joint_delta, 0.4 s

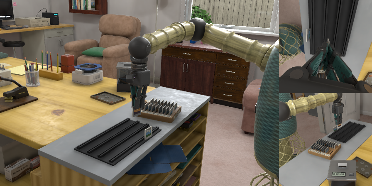R joints 105 15 84 102 103 85 13, 636 156 129, 0 -1 -100, 95 -30 0, 2. Torso joints 483. Camera 123 1116 550, 44 -84 -32, -88 -48 3

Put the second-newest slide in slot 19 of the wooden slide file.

R531574454522524478917498
